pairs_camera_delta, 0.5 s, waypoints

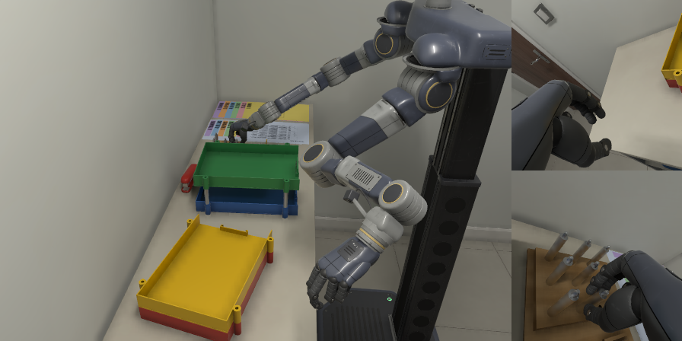R -78 -105 1740, -16 77 61, -76 -49 42, 12, tips 15 32 124, 23 59 126, 7 59 126, -10 40 66, -22 39 59. L 139 249 841, -15 89 43, 86 -10 50, 28, tips 15 -25 124, 24 -68 125, 6 -69 125, -10 -40 66, -22 -39 60. Base. Camera 868, 0 -86 -52

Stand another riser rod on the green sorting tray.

R: position x=+0 y=+8 z=+6 rotation rx=+0.1 ry=+0.0 rz=+0.1 grip=-12 thumb thumb_x=+0 thumb_y=+10 thumb_z=-2 index index_x=+0 index_y=-7 index_z=-1 middle middle_x=-1 middle_y=-8 middle_z=-2 ring ring_x=+0 ring_y=+0 ring_z=-2 little little_x=+0 little_y=+0 little_z=-2 | L: position x=+0 y=+0 z=+0 thumb thumb_x=+0 thumb_y=+0 thumb_z=+0 index index_x=+0 index_y=+0 index_z=+0 middle middle_x=+0 middle_y=+0 middle_z=+0 little little_x=+0 little_y=+0 little_z=+0 | base forward=+0 left=+0 turn_left=+0.0
